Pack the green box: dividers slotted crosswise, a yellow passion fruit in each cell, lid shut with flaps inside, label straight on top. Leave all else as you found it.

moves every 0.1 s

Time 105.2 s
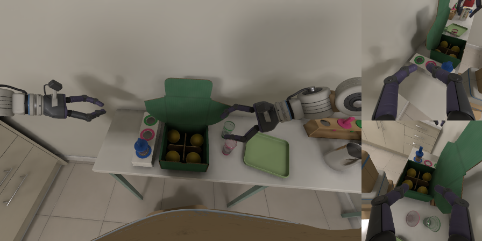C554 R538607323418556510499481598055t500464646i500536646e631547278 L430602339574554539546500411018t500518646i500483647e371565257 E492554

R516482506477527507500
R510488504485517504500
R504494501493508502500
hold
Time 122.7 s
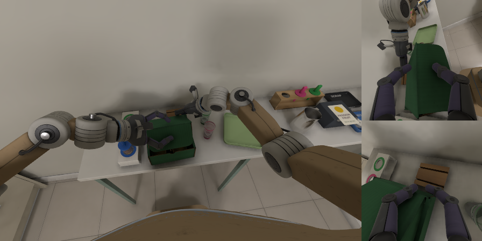C554 R500642363447577535582537544015t500483646i500516647e567591290 L489613324573556539515543411045t500531646i500470646e393583265 E492554

L504513508494497499500t500498499
L502515507491498498500
L501515504493499498500t500499500
L501516500
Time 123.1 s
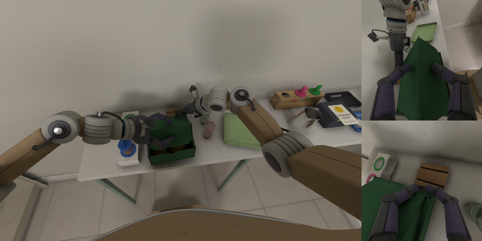C554 R500642363447577535582537544015t500483646i500516647e567591290 L489620326573558535518533407044t500530645i500470646e396584267 E492554

L502517496503499501500t500499501e501506493
L502517494507499502500
L502517492511500502500
L502516491513500502500
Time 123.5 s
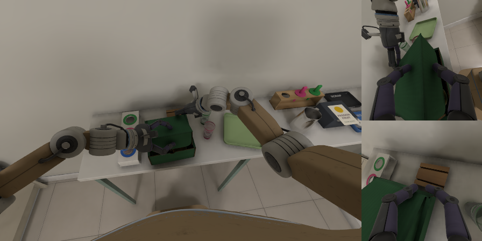C554 R500642363447577535582537544015t500483646i500516647e567591290 L490627324572556541517542411045t500531646i500469646e396588262 E492554

L502514490513500503500
L503513490513499503500
L502508492509499502500
L501503496i500502500
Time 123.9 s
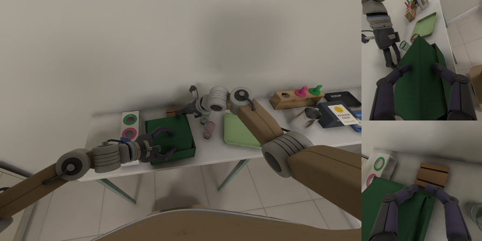C554 R500642363446577535582537544015t500483646i500516647e567591290 L491631321570552549516555418046t500531646i500468647e396593254 E492554

Li500503500
L501500499
Li500503500
hold
R501498499t500494499i500506500 L501500498499500500500i500504500
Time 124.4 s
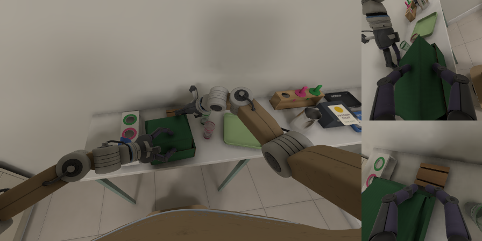C554 R500642363447577535582537544016t500483646i500516647e567591290 L491631321570552549517555418046t500531646i500469647e396593253 E492554

R500496503t500493499 L502505494493500498500
R500492506501499500500t500492500 L504510491486499497500t500498499
R504479504506497496500t500497500 L504513490480499496500t500500499i500505499
R514467499511494492500t500500501 L503513492479500496500t500501500
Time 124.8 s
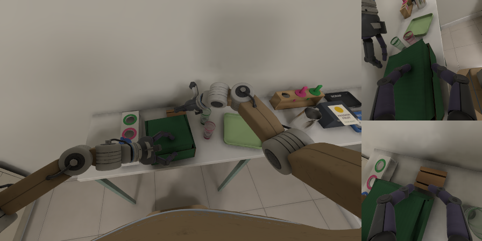C554 R501636365448577538582531548029t500476646i500521647e567590291 L492636318572558539520536409044t500529646i500468647e397593255 E492554

R533468489516492489500 L502511494483500496500i500506499
R551479481518491488500 L502509496488500497500
R560486475519490487500t500501500e556511472 L501509497491500498500i500505499
R564489474520489487500 L501508498493500499500
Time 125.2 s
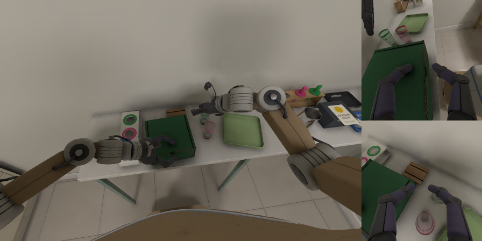C554 R521628358456574551577503563028t500477646i500521647e583594283 L492641317574560529521519404042t500530646i500471647e399592259 E492554

R564491474519489487500 L500505499496500500500i500503499
R564491474519490487500 L499499499498500500500
R563490474519490487500 L493490499498499500500i500502500
R563490474520490486500 L486480502497497499500i500502500
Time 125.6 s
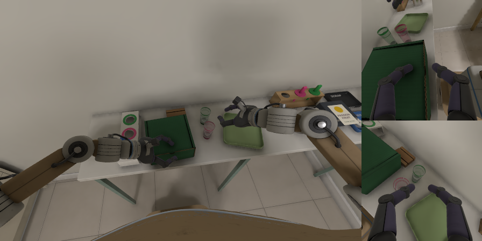C554 R547625348460566564565471570028t500477646i500521647e608593264 L490639317574561527522516404041t500530646i500473646e399591260 E492554

R562490475520490486500 L474477511496496498500i500499500
R562490475520490487500 L463482520495495497500i500497501
R562489475520490487500 L457485525495494497500
R562489476520490486500 L457486525495494497500
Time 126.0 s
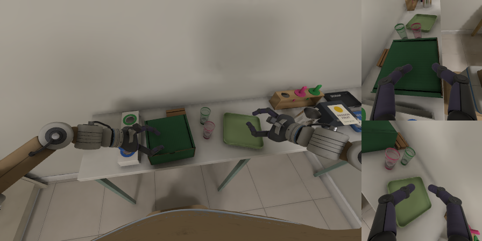C554 R572621338461554575547442567028t500477646i500522647e626580240 L476632325575560529530508405043t500530646i500471647e392586261 E492554

R565493477521490485500 L457487525495494497500i500499500
R566498479521490486500 L459488523495495497500
R562506482521491487500 L466489520496496498500
R556513487519492487500 L474491515497497498500e493486508
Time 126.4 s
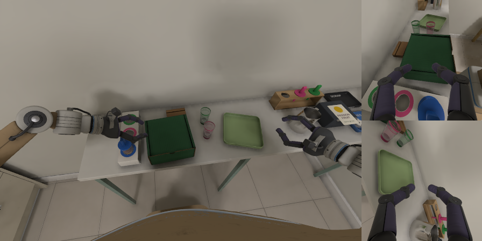C554 R597621331459540582525418552028t500477646i500522647e629570222 L461627335575559530537501407043t500530646i500470647e387580264 E492554

R551520492517492488500 L486495508
R548525494516492489500
R545527497516493490500
R542527498515493490500
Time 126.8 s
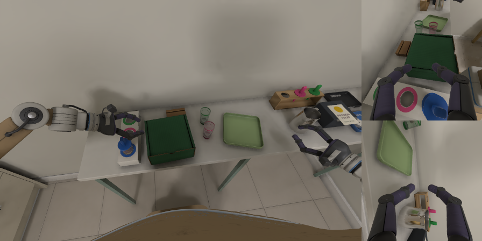C554 R616632329455527585507406533028t500477646i500522647e629573226 L458627336575559530537500407044t500530646i500470647e385578265 E492554

R535524498512494491500
R527518498509496493500
R515509498505498496500
R506503498
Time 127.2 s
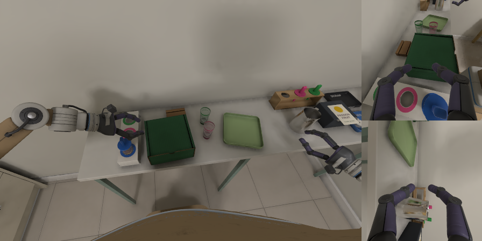C554 R626638329451521585497403522028t500477646i500522647e627579238 L458627336575559530537500407044t500530646i500470647e385578265 E492554

hold
R500499498
hold
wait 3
R498498499 L498499499
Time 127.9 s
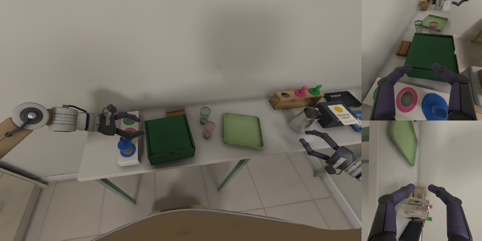C554 R626639329452521585497403523028t500477646i500522647e627579239 L458627336575559530537500407044t500530646i500470647e385578265 E492554

hold
R498498499 L498499499
hold
L499499499
hold
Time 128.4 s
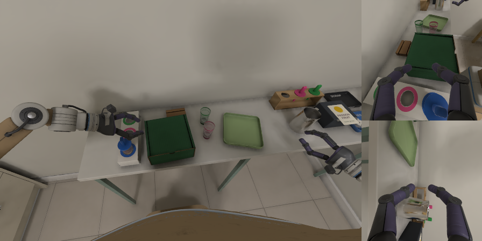C554 R626638329452521585497403523028t500477646i500522647e627579238 L458627336575559530537500407044t500530646i500470647e385578265 E492554

B500495500
B500486500
B500475500
B500465499
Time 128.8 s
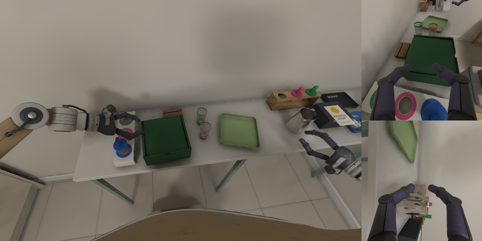C554 R627638329452521585497403523028t500477646i500522647e627579238 L459627336575559530537500407044t500530646i500470647e385578265 E492554

B500455499
B500448499
B500442500
B500439500
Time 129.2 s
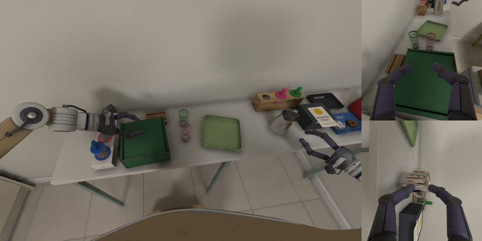C554 R626638329452521585497403523028t500477646i500522647e624579238 L458627336575559530537500407044t500530646i500470647e383578265 E492554

B500437499
B500436499
B499437499
B499440499
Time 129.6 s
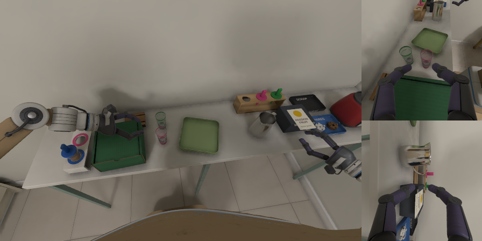C554 R626639329452521585498403523028t500477646i500522647e624579238 L458627336575559530537500407044t500530646i500470647e382578264 E492554

B500448499
B500454500
B500462500
B500472499
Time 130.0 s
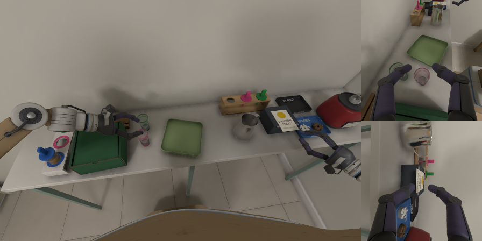C554 R625639329452521585497403523028t500477646i500522647e625578238 L457627336575559530537500407044t500530646i500470647e383577264 E492554

B500483499
B500492500
hold
hold
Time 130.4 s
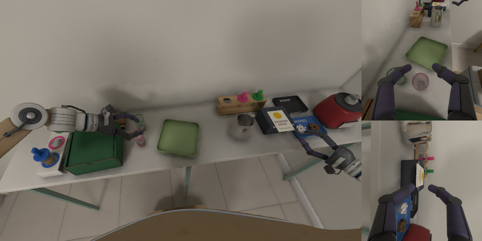C554 R625638329452521585497403523028t500477646i500522647e627578238 L457627336575559530537500407044t500530646i500470647e385577265 E492554

hold
hold
R494504505t500505500i500494500
R486509512500499500500 L499499499
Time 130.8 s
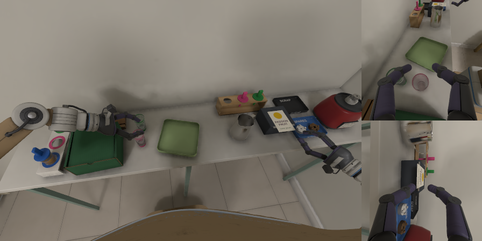C554 R624640331452521585498403523022t500480646i500519647e626579239 L458627336575559530537500407044t500530646i500470647e385578265 E492554

R483511518t500505500i500494500
R484510521t500503499i500496499 L498499499
R486508521t500506498i500491497
R488506518t500502499i500496499
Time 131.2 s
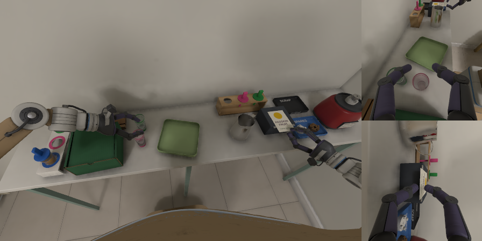C554 R618644339451521585497403522009t500486645i500511645e623584247 L458627336575559530537500407044t500530646i500470647e385578265 E492554

R491503513t500504499i500494498
R493501509t500499501i500504501
R496500504
hold
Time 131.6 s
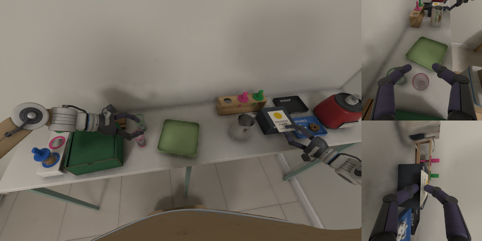C554 R616646343451521585497403523011t500486646i500513646e621585251 L458627336575559530537500407044t500530646i500470647e385578265 E492554

Ri500502501
hold
Rt500504500i500496500
hold
Rt500504500i500495500
Rt500504500i500496500
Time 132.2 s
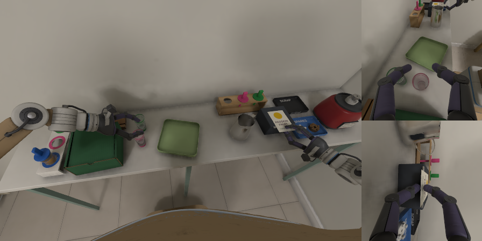C554 R616646343451521585497403523004t500489646i500510646e621585251 L458627336575559530537500407044t500530646i500470647e385578265 E492554

Rt500504500i500496500
Rt500504500i500495500
R499497499t500501500i500498499
R499494498t500503498i500493497
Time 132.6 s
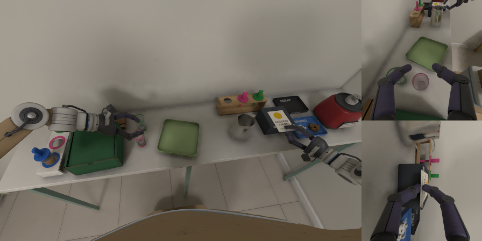C554 R616646343451521585497403523000t500493646i500508647e621585251 L458627336575559530537500407044t500530646i500470647e385578265 E492554

R500489496t500506496i500489494
R500483490t500507496i500489494
R501476485t500508497i500489495
R501465482
